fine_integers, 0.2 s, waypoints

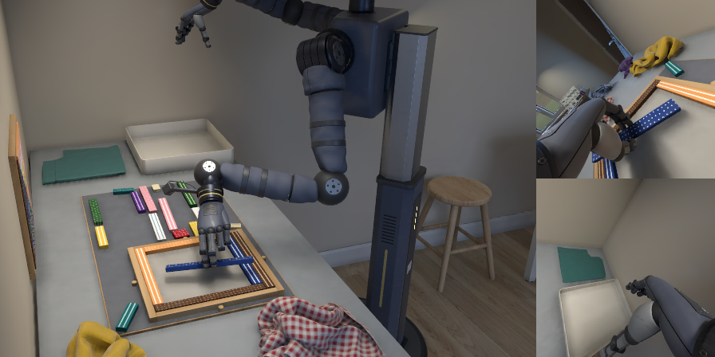R 622 4 430, 0 0 -100, 100 0 0, 96, tips 15 -12 123, 21 106 124, 4 106 125, -13 107 122, -28 104 102. L 163 616 62, -22 18 -96, 52 -81 -28, 21, tips 15 -28 124, 24 -64 125, 6 -64 125, -10 -41 62, -22 -39 57. Base. Camera -516 1609 804, 43 -81 -40, -88 -47 1
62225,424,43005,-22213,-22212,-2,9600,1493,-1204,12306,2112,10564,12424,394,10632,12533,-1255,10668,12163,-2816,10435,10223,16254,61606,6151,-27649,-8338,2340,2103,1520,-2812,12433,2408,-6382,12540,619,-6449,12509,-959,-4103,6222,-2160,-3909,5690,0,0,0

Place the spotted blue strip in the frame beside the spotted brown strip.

62224,433,43007,-22214,-22210,4,9600,1492,-1200,12307,2113,10562,12425,393,10631,12533,-1256,10666,12164,-2816,10434,10224,14113,65476,6052,-26683,-10400,2907,610,1500,-3115,12385,2383,-6203,12492,612,-6397,12543,-962,-4113,6203,-2142,-3908,5685,0,5,-6
